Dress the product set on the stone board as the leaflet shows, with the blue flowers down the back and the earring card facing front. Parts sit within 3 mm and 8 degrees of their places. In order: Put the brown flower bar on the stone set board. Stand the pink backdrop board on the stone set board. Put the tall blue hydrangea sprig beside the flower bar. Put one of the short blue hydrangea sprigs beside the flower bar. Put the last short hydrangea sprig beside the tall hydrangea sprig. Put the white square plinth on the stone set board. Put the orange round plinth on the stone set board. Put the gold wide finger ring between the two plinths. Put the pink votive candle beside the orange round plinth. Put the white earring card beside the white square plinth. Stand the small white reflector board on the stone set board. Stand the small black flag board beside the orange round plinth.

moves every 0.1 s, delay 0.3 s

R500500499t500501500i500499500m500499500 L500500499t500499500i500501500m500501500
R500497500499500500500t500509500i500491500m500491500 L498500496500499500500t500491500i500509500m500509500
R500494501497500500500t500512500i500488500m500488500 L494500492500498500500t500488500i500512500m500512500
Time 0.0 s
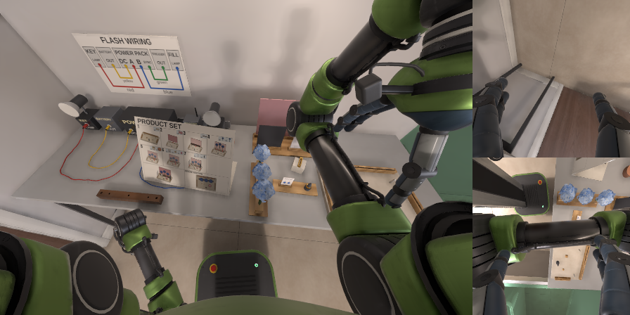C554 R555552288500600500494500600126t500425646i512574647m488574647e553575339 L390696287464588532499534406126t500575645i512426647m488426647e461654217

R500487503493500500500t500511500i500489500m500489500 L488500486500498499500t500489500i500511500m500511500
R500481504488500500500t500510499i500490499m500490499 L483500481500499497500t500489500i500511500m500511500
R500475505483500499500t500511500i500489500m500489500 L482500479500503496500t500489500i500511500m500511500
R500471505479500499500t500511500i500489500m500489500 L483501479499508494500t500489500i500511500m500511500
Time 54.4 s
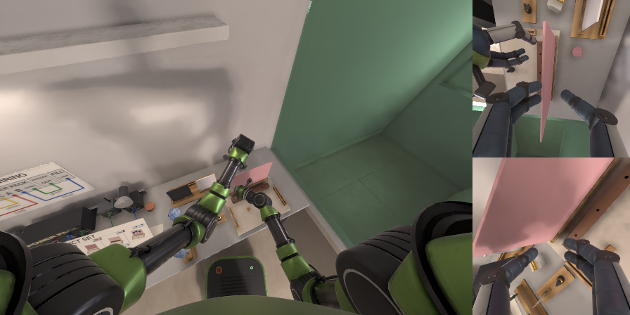C554 R499712348471582550586545475040t500471645i512527647m488527647e558658235 L506683373507600494461508592029t500524646i512478646m488478646e469642285

R474475487516483500500
R477479489514485501500
R482483491511488501500
R487488493508491501500
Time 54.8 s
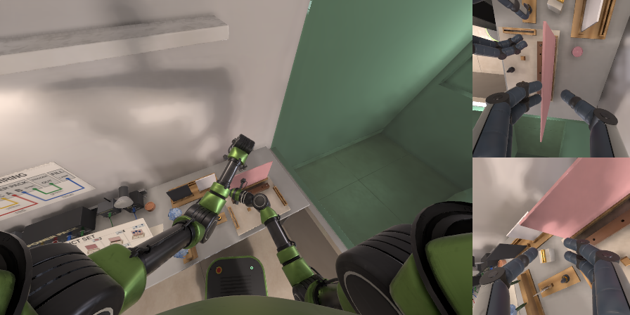C554 R490703344460572557588547502040t500471645i512527647m488527647e559657233 L506683373507600494461508592029t500524646i512478646m488478646e469642285

hold
hold
hold
hold
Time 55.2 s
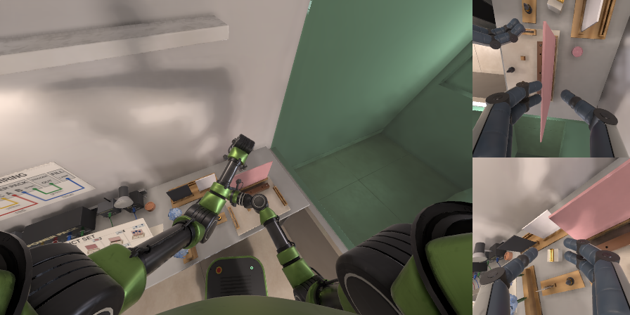C554 R486699342453565559587547517040t500471645i512527647m488527647e560657233 L506683374507600494461508592029t500524646i512478646m488478646e469642285

hold
B496498506
B489492519
B479484537
B470476552
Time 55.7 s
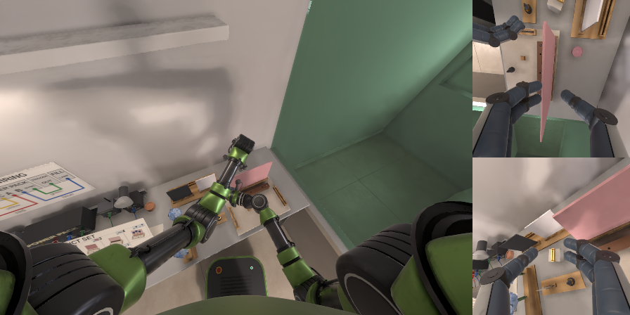C554 R485698342453565559587547518040t500471645i512527647m488527647e560657233 L506683373507600494461508592029t500524646i512478646m488478646e469642285

B463471563
B460468569
B460468570
B463470565
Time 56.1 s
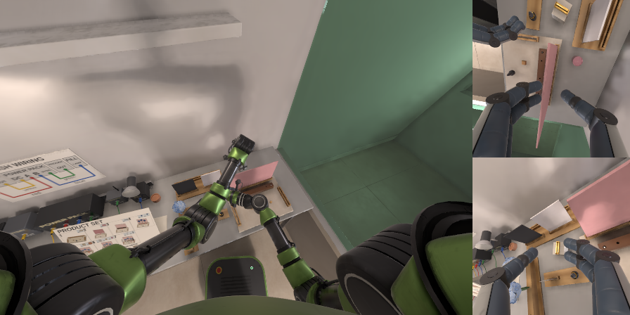C554 R486699341453565559587547517040t500471645i512527647m488527647e563657230 L507684372508600494461508592029t500524646i512478646m488478646e471643280

B469475555
B478482541
B488490523
hold
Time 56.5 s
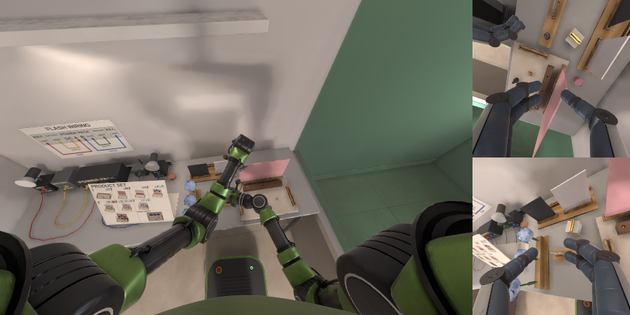C553 R485698343453565559587547518040t500471645i512527647m488527647e560657235 L506683375507600495461508592029t500524646i512478646m488478646e469642285

hold
hold
hold
hold
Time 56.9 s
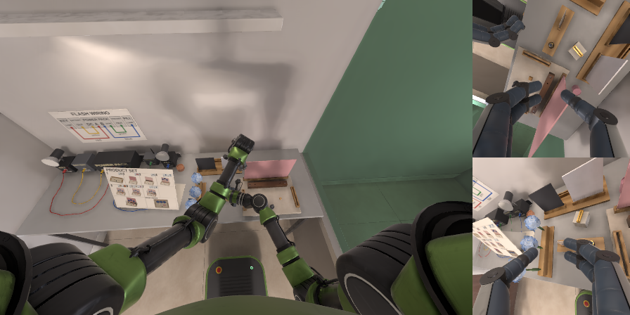C554 R485698343453565559586547518040t500471645i512527647m488527647e559657234 L506683374507600495461508592029t500524646i512478646m488478646e468642286

hold
hold
hold
hold
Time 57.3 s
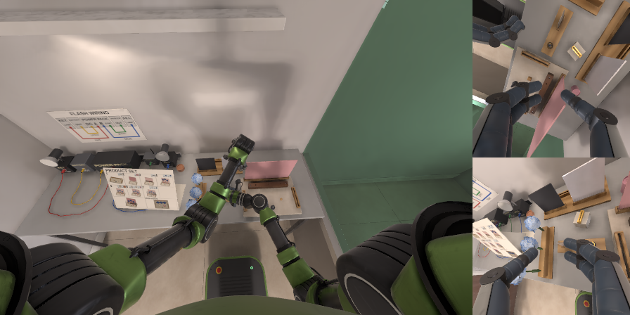C554 R486698342453565559587547518040t500471645i512527647m488527647e560657232 L506683373507600494461508592029t500524646i512478646m488478646e469642285

hold
R499499499
hold
hold
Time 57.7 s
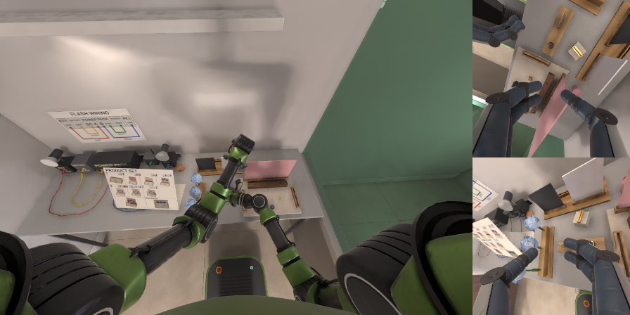C554 R485699342453565559587547518040t500471645i512527647m488527647e560657233 L506684374507600494461508592029t500524646i512478646m488478646e469642285

hold
R500503499e499503501 L499503499e500503501
R499509500e499509501 L499508499e500508501
R499517500e499517501 L499516499e500516501
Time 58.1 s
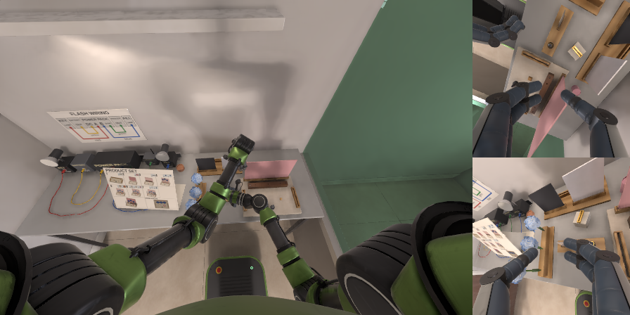C554 R485698342453565559587547518040t500471645i512527647m488527647e560657233 L506683373507600495461508592029t500524646i512478646m488478646e469642285

R499524499e499523501 L499524499e500523501
R500531499e499527501 L500531499e500527500
R500532499e499529501 L500533499e500528500
R500531499e499529501 L500531499e500529501
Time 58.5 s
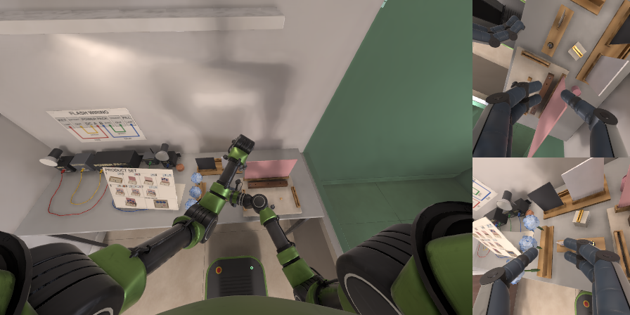C554 R485699342453565559587547518040t500471645i512527647m488527647e560658233 L506684374507600494461508592029t500524646i512478646m488478646e469643285

R499530499e499529501 L499531499e500529501
R499529499e500529501 L499528499e500529501
R499528499e500529501 L499528499e500529501
R499528499e500529501 L500527499e500529501
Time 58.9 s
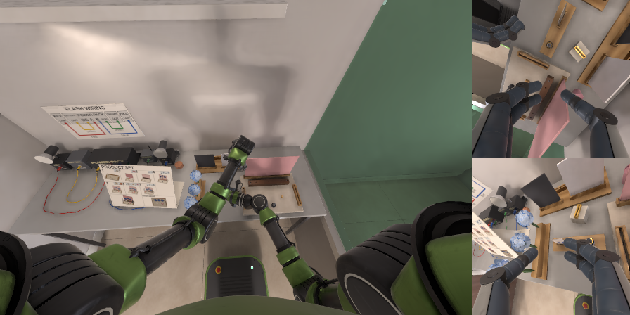C554 R485700342453565559587547518040t500471645i512527647m488527647e560658233 L506685374507600494461508592029t500524646i512478646m488478646e469644285

R500528499e500529501 L500528499e500529501
R500528499e500529501 L500528499e500529501
R500529499e500529501 L499528499e500529501
R500529499e500529501 L499528499e500529501
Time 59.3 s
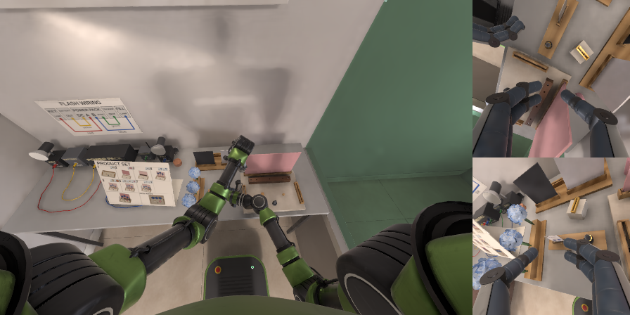C554 R485700342453565559587547518040t500471645i512527647m488527647e560658233 L506685374507600494461508592029t500524646i512478646m488478646e469644285

R499529499e500529501 L499528499e500529501
R499528499e500529501 L500528499e500529501
R499526499e500529500 L500526499e500529501
R500521499e500529500 L500521499e501527502
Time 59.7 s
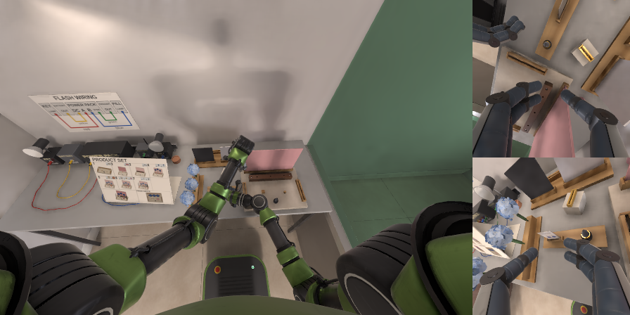C554 R485700342453565559587547518040t500471645i512527647m488527647e560658233 L506685374507600495461508592029t500524646i512478646m488478646e469644285

R500514499e500521500 L499514499e501520502
hold
hold
hold
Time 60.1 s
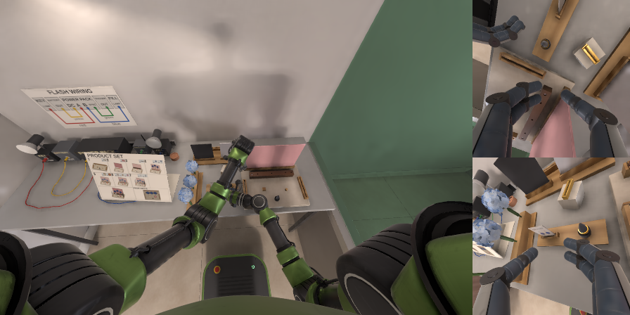C554 R485699342453565559587547518040t500471645i512527647m488527647e560658233 L506684374507600495461508592029t500524646i512478646m488478646e469643285

hold
R497500498502499500500t500505500i500495499m500495499 L500500499
R494500496503497500500
R489501494507493499500i500496500m500496500
R484501491509490499500i500498500m500498500
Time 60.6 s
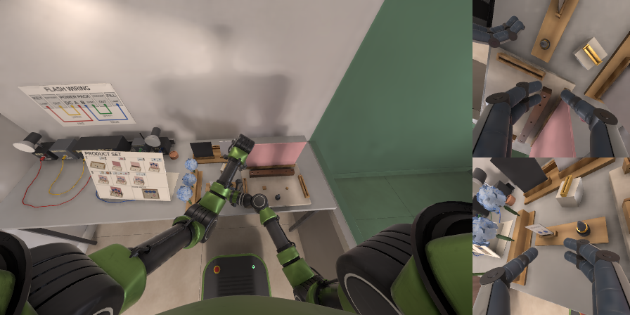C554 R485698342453565559587547518040t500471645i512527647m488527647e560657233 L506683374507600495461508592029t500524646i512478646m488478646e469642285

R478501489513487499500t500506498i500495499m500495499
R475502487515485499500t500502500i500498500m500498500
R472502485517484499500t500500501i500501500m500501500
R471502484518483499500t500498501
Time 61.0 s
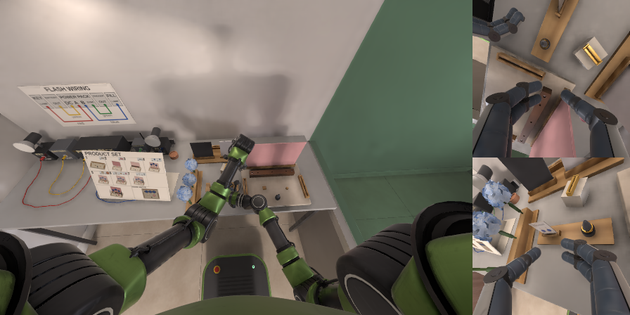C554 R482698341449561560585545527030t500476645i512523647m488523647e560657234 L506683374507600495461508592029t500524646i512478646m488478646e469642285

R471502483518483500500
R471503482518483500500
R472503482518483500500
R472503483518483500500
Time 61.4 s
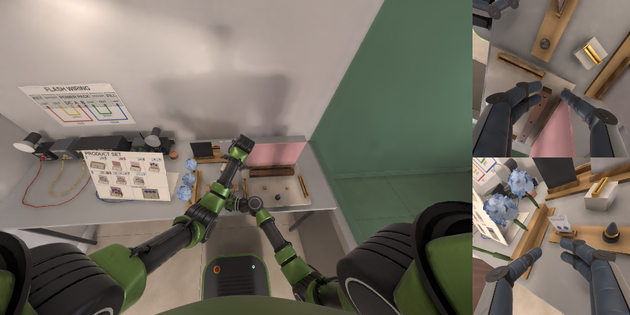C554 R473699336439551561580537548029t500477645i512522646m488522646e560658236 L506683374507600495461508592029t500524646i512478646m488478646e469642285

R472504483518483500500
R472504483518483501500
R472504482518483501500
R473504482518484501500
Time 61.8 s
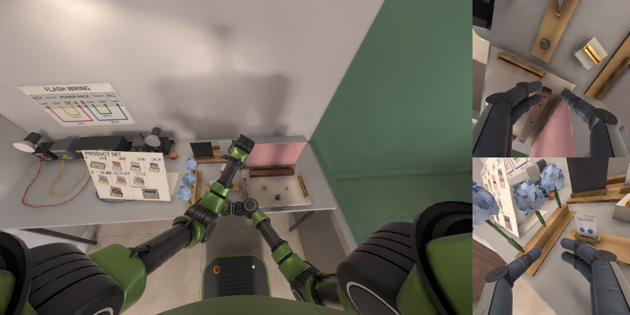C554 R465700331429540558569525568029t500477645i512523646m488523646e558658240 L506683374507600495461508592029t500524646i512478646m488478646e469642285

R475503483516485501500
R478503485515487501500
R482502488511489501500
R487502491508492501500
